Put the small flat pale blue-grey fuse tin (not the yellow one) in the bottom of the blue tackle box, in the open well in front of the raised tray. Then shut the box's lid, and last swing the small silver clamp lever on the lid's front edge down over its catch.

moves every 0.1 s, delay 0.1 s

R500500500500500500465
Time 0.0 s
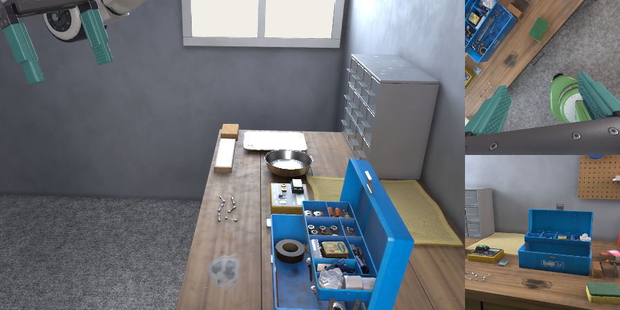C524 R446533394528595488436509424094e487486465

R505503502499499500500
R512508506498498501500
R524515512497497502500
R534522517496495503500
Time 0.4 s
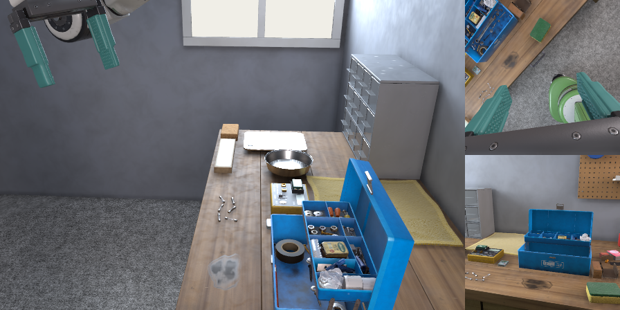C524 R450536396527595487438507422087e489487468

R542528522495494503500
R545531525495493502500e524530549
R545533528495492502500e520533551
R543533530496492501500e516532552
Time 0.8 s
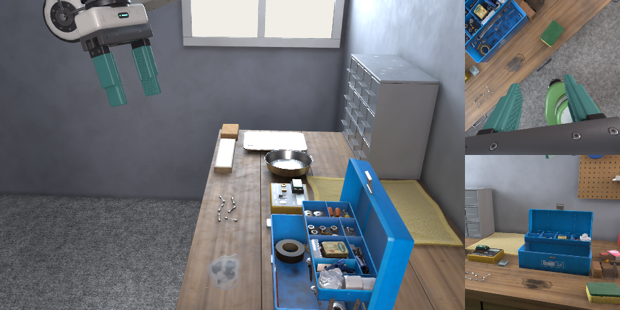C524 R467548406525595482445499417059e498497485

R542534533497491500500
R540535534498491500500
R538536535500491499500
R537537536500491499500
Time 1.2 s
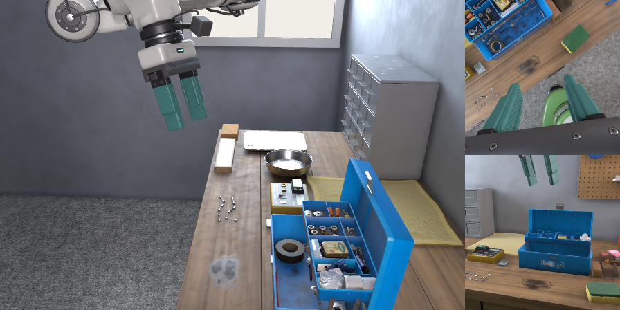C524 R484562420527595482456495410059e503510507

R535538537501490499500
R533539538501490499500
R531539537501490499500
R530541537501490500500
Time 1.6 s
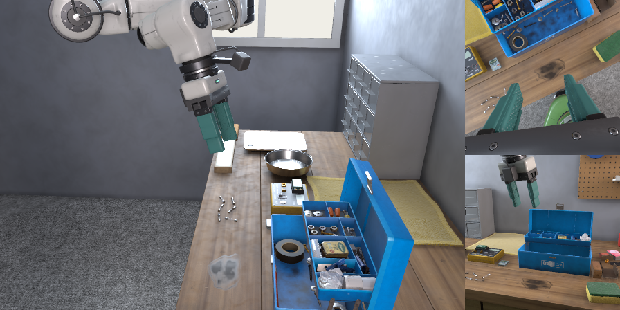C524 R497577434530594486467496406059e501521526

R529543537501490500500
R527544537501490499500
R526545536501491499500
R525546534501491500500
